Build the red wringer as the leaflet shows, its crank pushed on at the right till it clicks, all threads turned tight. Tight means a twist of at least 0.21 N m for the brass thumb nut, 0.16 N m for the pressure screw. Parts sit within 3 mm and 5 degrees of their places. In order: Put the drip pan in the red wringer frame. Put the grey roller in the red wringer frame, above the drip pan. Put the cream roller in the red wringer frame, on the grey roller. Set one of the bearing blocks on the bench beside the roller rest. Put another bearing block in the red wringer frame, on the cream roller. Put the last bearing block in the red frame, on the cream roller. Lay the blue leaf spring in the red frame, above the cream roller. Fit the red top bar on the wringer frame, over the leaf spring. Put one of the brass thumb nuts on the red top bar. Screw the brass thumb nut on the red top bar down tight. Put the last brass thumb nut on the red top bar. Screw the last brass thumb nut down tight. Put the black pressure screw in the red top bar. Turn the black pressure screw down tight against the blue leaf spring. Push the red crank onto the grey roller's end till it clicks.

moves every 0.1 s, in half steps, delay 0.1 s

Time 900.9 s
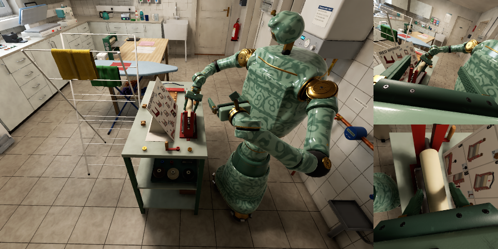C540 R506675494473583452405470501060e558632581 L537597408481507598598490519110e612626346

R509402514e488444521
R504394510
R502390504
R500390500
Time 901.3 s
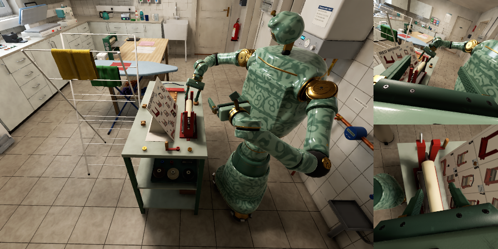C540 R508654497473584452405469501060e556620586 L537597408481507598598490519110e612626346

R500392500
R501392501
R501394501
R501394501
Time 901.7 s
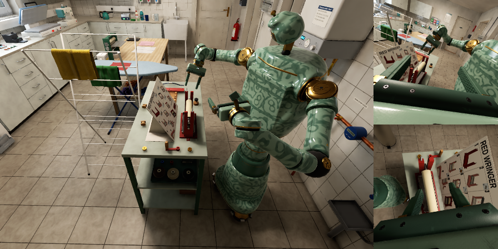C540 R508631497473584453405470501060e550612585 L537597408481507598598490519110e612626346

R500396500
R501406499
R501424499
R500456500
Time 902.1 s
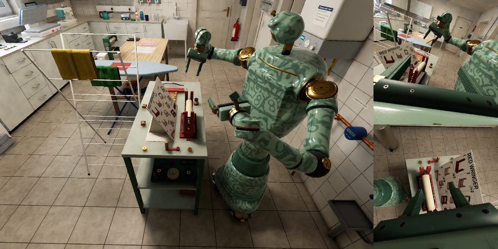C540 R508610497473584452405470501060e542607580 L537597408481507598598490519110e612626346

hold
hold
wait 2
B499498502
B496495505
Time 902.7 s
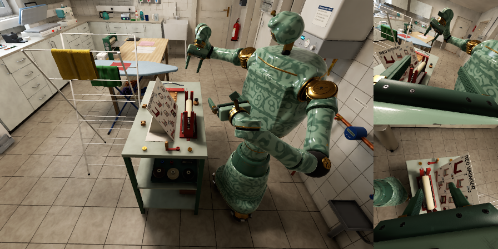C540 R508607497473584452405470501060e540605578 L537597408481507598598490519110e612626346

B493490509
B491486512
B489482515
B486479519
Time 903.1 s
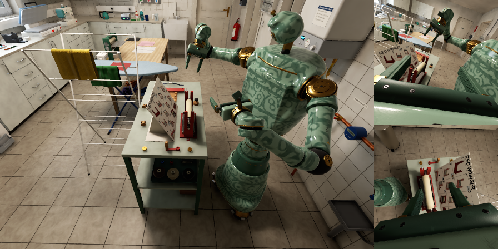C540 R508607499474584452405470499060e538605580 L540597410479507598597490522110e616626350

B484476522
B482473525
R503498503 B480469527
B478466530
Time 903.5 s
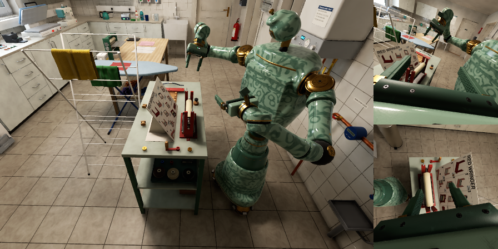C540 R509607503477584450405470493060e534605586 L546597416473507596595490528110e625626361

B477464532
B476463534
B475460535
B474459536
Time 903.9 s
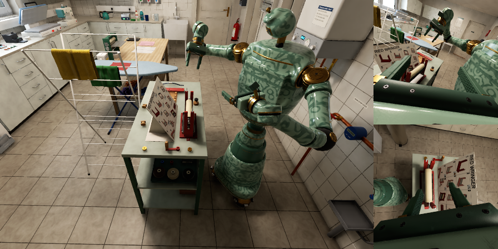C540 R509607509482584448406470484060e526605594 L554597427464507593592490537110e639626379

B474458537
B473458538
B473458538
B473458538
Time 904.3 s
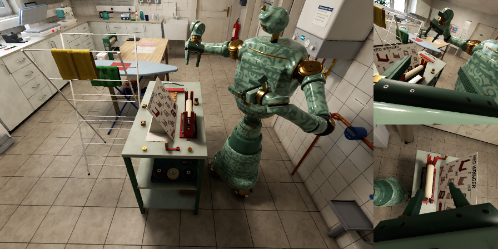C540 R508607517488584447408470474060e516605603 L562597440454507588588490547110e652626401

B474458537
B474459536
B475461534
B476463533
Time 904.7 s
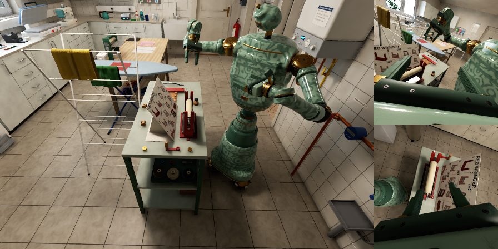C540 R507607524494584445412470464060e505605611 L569597454444507583582490556110e662626425

B478465531
B480468529
B481471526
B483474523
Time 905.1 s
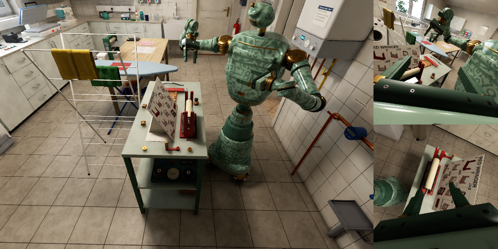C540 R505607530499584445416470456060e495605616 L574596466437507577576490564110e669626446

B485477521
B487481518
B490484514
B492488510
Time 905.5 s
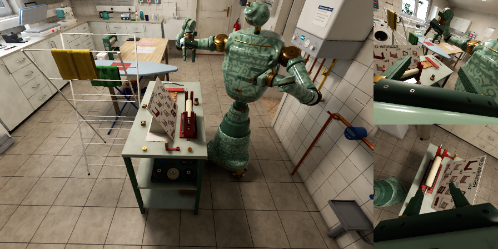C540 R504607534502584445419470450060e488605619 L577596474432507573572490568110e673626461

B495492507
hold
hold
hold
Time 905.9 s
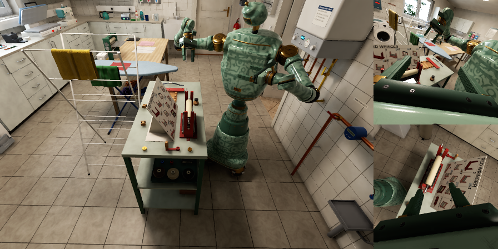C540 R503607536504584445420470449060e486605620 L577596478430507571571490570110e674626466

hold
hold
hold
hold
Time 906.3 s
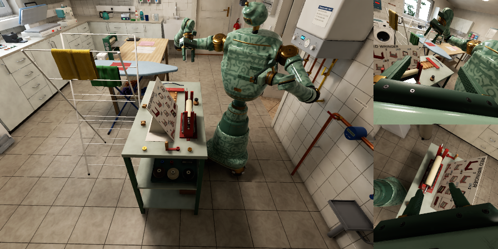C540 R503607536504584445420470449060e486605620 L577597477430507571571490570110e674626466

hold
R500504500 L500504500
R500516500e499504507 L500516500e500516497
R500530500e497514511 L500530500e500534494
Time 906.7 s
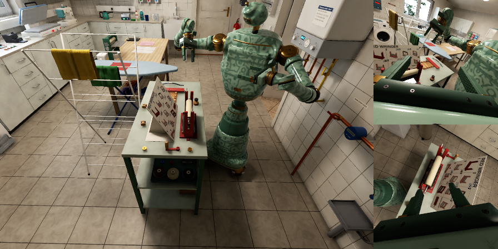C540 R503607535504584445420470449060e486605621 L577597477430507571571490570110e674627466

R499542499e497528509 L499542499e500548494
R499550499e497534511 L500550497e501550496
R500552500e499534513 L500554500e503550497
R501548501e497534509 L501548501e501548496
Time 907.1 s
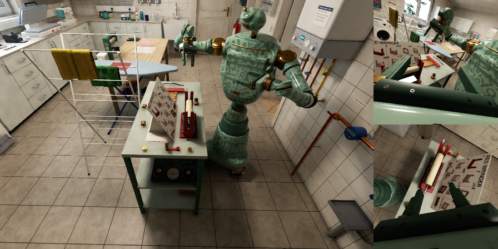C540 R503616535504584445420470449060e485610623 L577606477430507571571490570110e674636465

R501542501501500499500e497534503 L500542500501500499500e501546493
R500542500e497536503 L500542500e501546493
R500540500e496536502 L500540500e501546493
R500540503e497538503 L501540501e501546493
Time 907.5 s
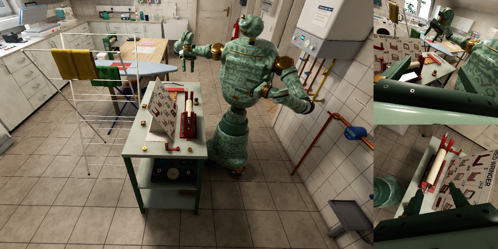C540 R503626535504584446420471448060e485618624 L577616476430507571571489570110e674646464

R501538501e497536503 L501538501e501546493
R501540501e497536503 L501538501e501546493
R500538500e497536503 L500540500e500546492
R501540501e499536504 L501540501e500546492
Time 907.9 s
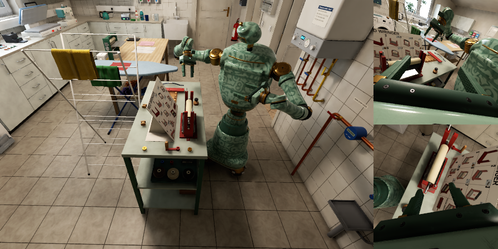C540 R503635535504584446420470448060e484625625 L577625477430507571571489570110e674656462

R501534501e497534503 L503532503499500501500e501544490
R502522504499500501500e496534499 L503522503e500536489
L502508504
hold
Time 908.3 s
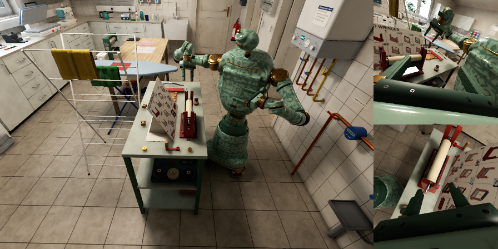C540 R503642535503584445420470449060e484633625 L577632477430507571571489570110e674665460

hold
hold
hold
R470494496500500500496 L500500500
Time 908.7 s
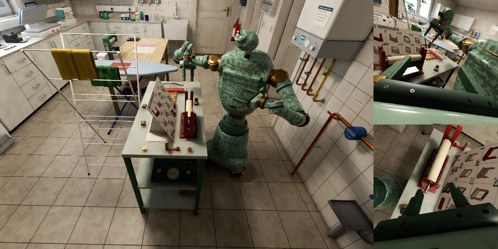C540 R503642536503584445420470449060e483633625 L577632477430507571571490570110e674665460

R440484493
R415478491
R402478489500502500500
R395476491500506497500
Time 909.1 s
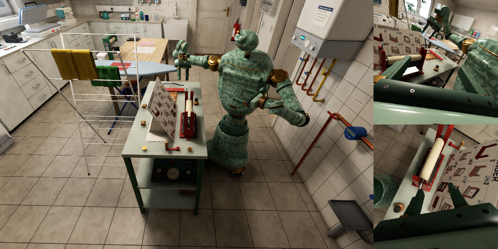C540 R492639534504584445420470448056e483633624 L577632477430507571571490570110e674665460

R394478492498508496500
R392480494498514493500
R391482498498518490500
R393486502497524489500
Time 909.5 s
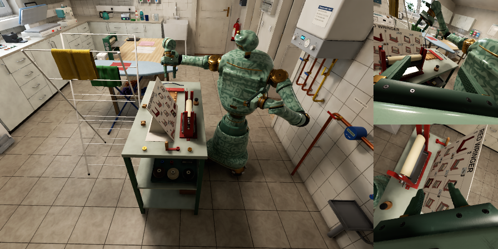C540 R470635533504583444416473454056e481634618 L577632477430507571571490570110e674665460

R391492504495530485500
R390500508493536482500
R390510511491540480500
R393522517488544480500
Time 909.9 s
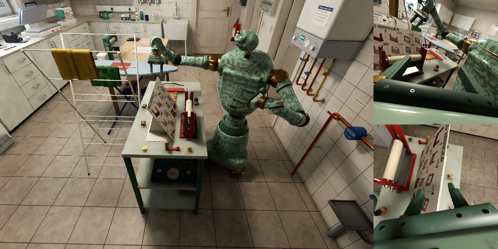C540 R447633534503580440405483472056e480633612 L577632477430507571571489570110e674665460

R399534519487544482500
R414554526487538485500
R431574531490530487500
R450590535493522493500
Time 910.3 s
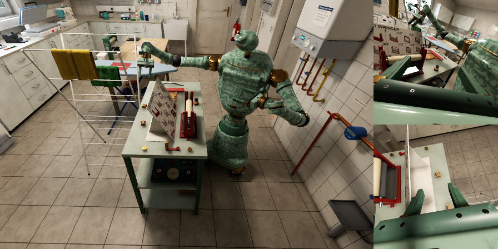C540 R426640538495574433400495502056e479636611 L577632477430507571571489570110e674665460

R465598536496514496500e514540538
R480600536497508497500e515534539
R488602536
R494604536
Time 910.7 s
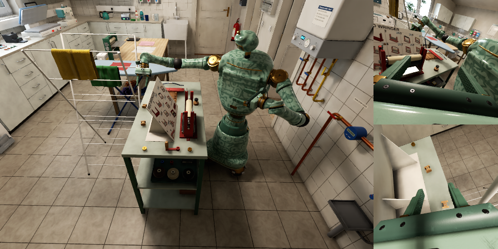C540 R418661546491572431401500513056e482643619 L577632477430507571571489570110e674665460

R495606534
R495606528
R496604524
R497592514
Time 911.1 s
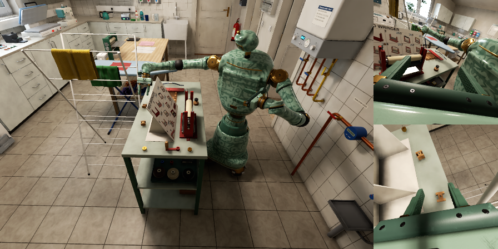C540 R416683552490572431401500514056e485648624 L577632477430507571571489570110e674665460

R499574504
R499542499
R500514500
hold
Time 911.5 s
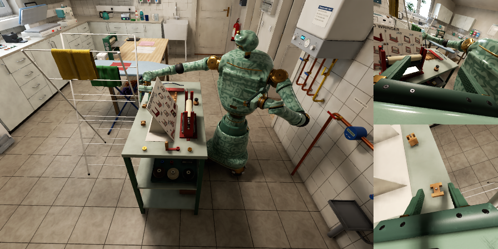C540 R416698554491572431401500514056e486655622 L577632477430507571571489570110e674665460

hold
R501510496
R501522490
R501530484
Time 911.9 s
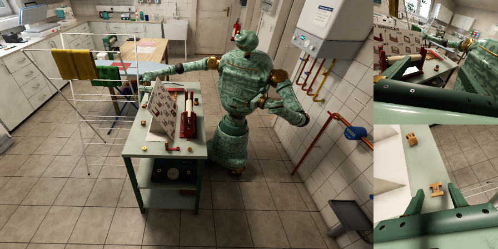C540 R416699554490572431401500514056e486655622 L577632477430507571571489570110e674665460

R501534484
R500532486
R498520490
R501510496
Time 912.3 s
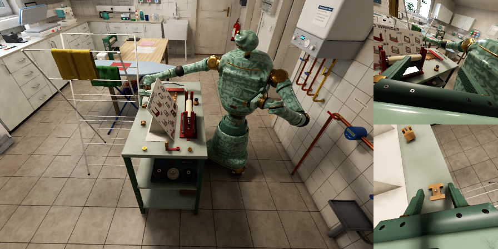C540 R416706551490572431401500514056e486659618 L577632477430507571571489570110e674665460

hold
hold
hold
R500498500500500500460
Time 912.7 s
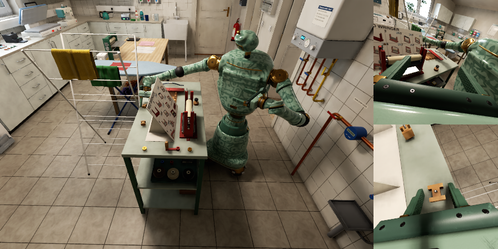C540 R416708550490572431401500514056e486660617 L577632477430507571571489570110e674665460

R500498500500500500460
R500498500500500500460
R501500501500500500490
R501484501500500500490
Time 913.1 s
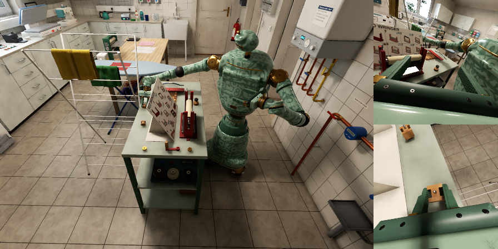C540 R415707550490572431401500514031e486660617 L577632477430507571571489570110e674665460

R500454503500500500490
R506442520500494500500
R518454551500482500500e501472534
R530472579500470500500
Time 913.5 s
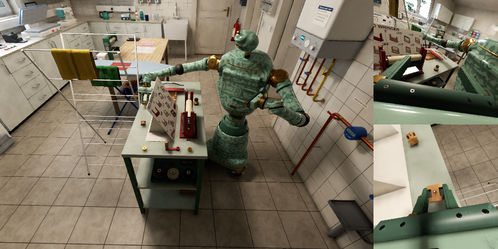C540 R417699553492572431401500511031e486656620 L577632477430507571571489570110e674665460

R538484597500464497500
R533496587500468497500
R524514559500478500500
R513522529500488500500
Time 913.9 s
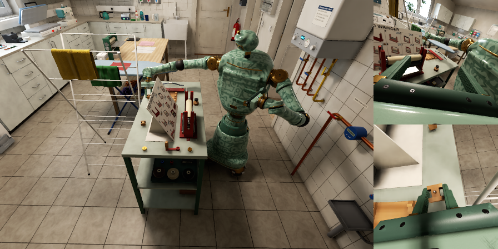C540 R423696570508572431401500488031e487649629 L577632477430507571571490570110e674665460

R505514513
hold
hold
hold
R501510501501500501500
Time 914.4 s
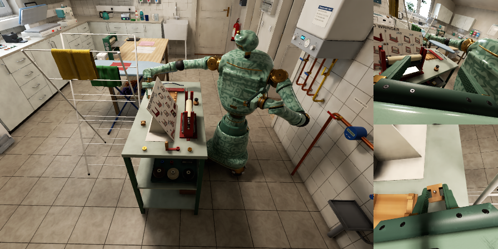C540 R424699572511572431401500485031e488650629 L577632477430507571571489570110e674665460

R501524501
R500534500
R499534501501500501500
R500526500
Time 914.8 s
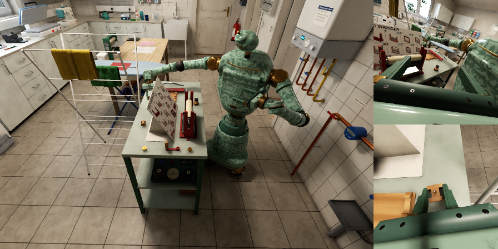C540 R424704572510572432401500485031e488652628 L577632477430507571571489570110e674665460

R501516501
hold
hold
hold
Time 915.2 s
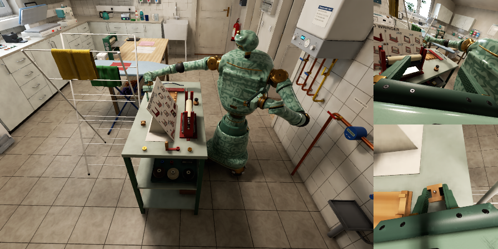C540 R424707572510573432401499485031e488654627 L577632477430507571571490570110e674665460

R500502500501500499517
hold
hold
hold
R499484507
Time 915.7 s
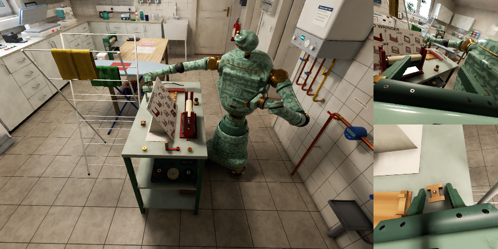C540 R424708572510573432401500485048e488654626 L577632477430507571571489570110e674665460

R496462518
R496438521
R495422517500502500500
R493410504499506501500
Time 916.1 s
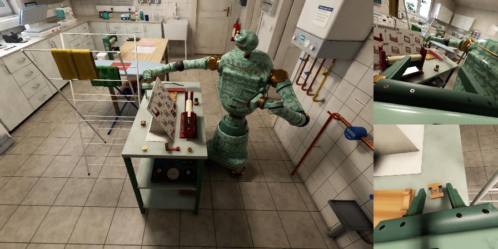C540 R424701575510573432401500485048e488649629 L577632477430507571571489570110e674665460

R493406490497508500500
R491402480499508499500e496454504
R491400478499508499500e496464499
R491400478497508500500e494480494
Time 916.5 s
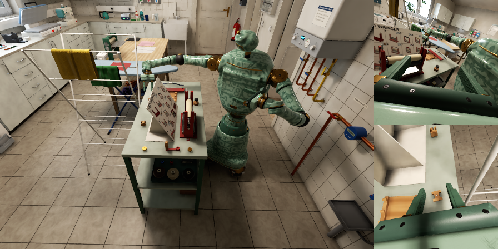C540 R422681574507573432401500490048e487638632 L577632477430507571571489570110e674665460

R492404479497508500500e495504487
R491404478497508500500
R491404475499508499500
R494408475499508499500
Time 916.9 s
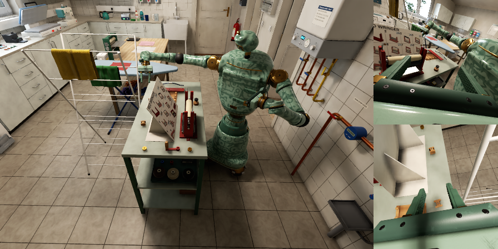C540 R420660569503572430400500496048e486636630 L577632477430507571571490570110e674665460

R494418478499506501500
R495440487499504501500
R497468494
hold
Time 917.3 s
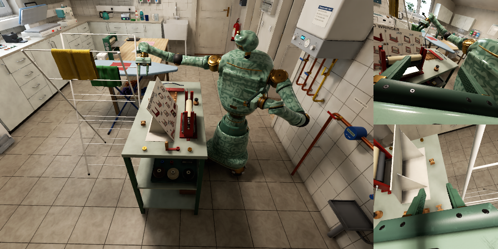C540 R419644566500571430400501501048e482635621 L577632477430507571571489570110e674665460

hold
hold
R501502501 L500502500
R500510500e500508506 L500510500e499512499
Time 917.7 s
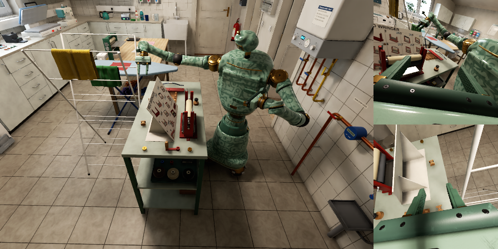C540 R418643565499571430400500501048e482635621 L577632477430507571571489570110e674665460

R500524500e500518506 L499524499e498526496
R499538499501502499500e499528507 L500536497e498540493
R499546499e500534511 L500544497e501546493
R500552500e502536513 L500552500501500499500e503550494
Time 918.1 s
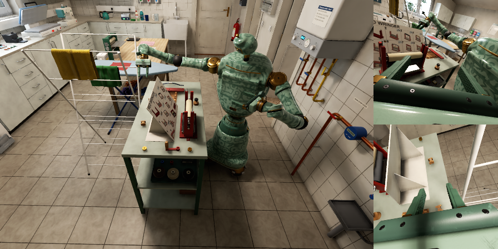C540 R418650565499572430400501502048e482638622 L577638477430507571571489570110e674670459

R500546503e502532513 L500546500e501546493
R500540503e500530508 L500540500e500544492
R501540501e500528508 L500540500e501544490
R500542500e502528510 L500542500e501546490
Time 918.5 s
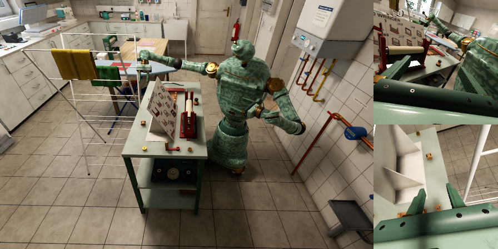C540 R418660565499572430400501502048e482646624 L577649476430507571571488570110e674680458

R500538503e502526507 L501538499e500546489
R500540503e504520510 L501540501e501548490
R501544501e504516510 L501542501e501548490
R501540501e506514508 L501540501e500548492
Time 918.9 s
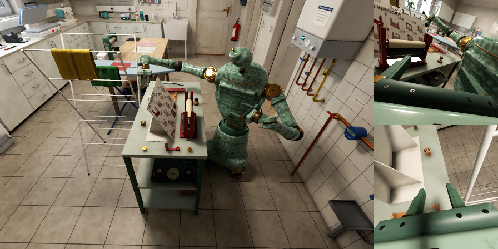C540 R418669565500572430400501502048e483651626 L577658476430507571570488570110e674690456

R501538501e506512506 L501538501e500546492
R500538503e504512504 L501538501e501544490
R500536503e506514503 L501538501e500544489
R503538503e507514501 L501538501e500546489
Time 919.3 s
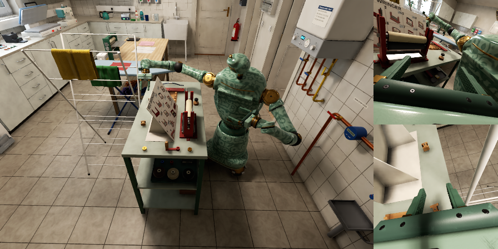C540 R418678565500572430400501502048e484654628 L577667476430507571570488570110e674700454

R503538503e507514501 L503538503e500546489
R502532504499500501500e508516500 L503534503e498546487
R502522504e507514498 L503522503499500501500e495540485
Re507504498 L502510504e497524489
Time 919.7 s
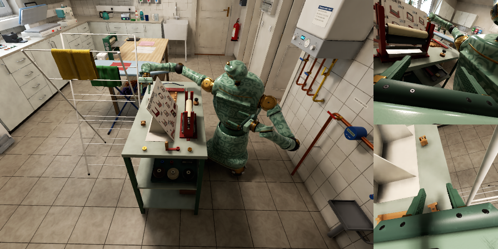C540 R418686565499571430400500502048e486657628 L577674477430507571570489570110e674710451

R503500503 L503500506e500506497
L503498503e501500501
Le500500503
hold
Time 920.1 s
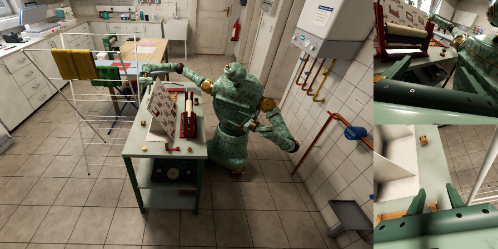C540 R418686566499571430400500502048e486657628 L577675477430507571570489570110e674713450

hold
R514502474482500505506
R524506446465498508500
R524510429456498511500
